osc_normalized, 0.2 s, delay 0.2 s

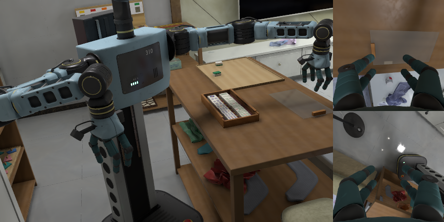R 374 -330 188, 0 0 -100, -100 -1 0, 56, tips 19 -36 131, 19 36 131, -19 36 131, -19 -36 131. L 500 560 126, -12 8 -99, -86 49 15, 59, tips 18 38 131, 19 -37 131, -19 -37 131, -19 37 131. Base. Camera 1028 -690 648, -69 59 -42, 69 72 -11

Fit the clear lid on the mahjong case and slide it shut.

[0.000, 0.000, 0.000, 0.000, 0.000, 0.000, 0.00, 0.000, 0.000, 0.000, 0.000, 0.000, 0.000, 0.000, 0.000, 0.000, 0.000, 0.000, 0.000, 0.000, 0.000, 0.000, 0.000, 0.000, 0.000, -0.06, 0.000, 0.000, 0.000, 0.000, 0.000, 0.000, 0.000, 0.000, 0.000, 0.000, 0.000, 0.000, 0.048, -0.032, -0.003]
